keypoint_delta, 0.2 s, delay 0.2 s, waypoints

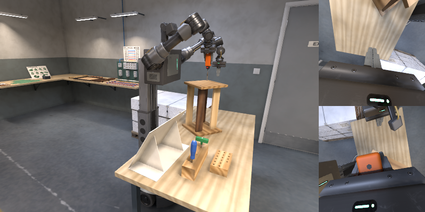R 408 68 1493, 23 89 39, 87 -1 -49, 42. L 533 206 1602, 0 100 0, -88 0 48, 0. Base. Camera 636, 0 30 95, 100 -1 0

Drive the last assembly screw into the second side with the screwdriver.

R503518502509501493490503500 L503501500495499502504499496
